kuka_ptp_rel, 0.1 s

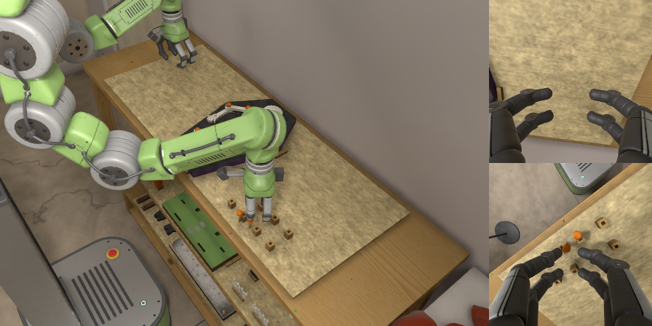R joints 37 -9 41 82 117 151 25, 394 -431 79, 0 0 -100, 57 82 1, 22, tips 18 -19 147, 18 19 147, -18 20 147, -18 -20 147. L joints -3 4 43 64 122 145 43, 541 176 102, 1 0 -100, -14 99 0, 50, tips 18 33 132, 18 -33 132, -18 -33 132, -18 33 132. Torso joints 793. Base. Camera -20 -911 893, 42 55 -72, 80 -60 2

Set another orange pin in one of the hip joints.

R: PTP_REL {A1 0.21, A2 0.12, A3 -0.34, A4 0.05, A5 0.34, A6 -0.41, A7 0.13}
R: GRIP(22.8)
L: GRIP(49.8)
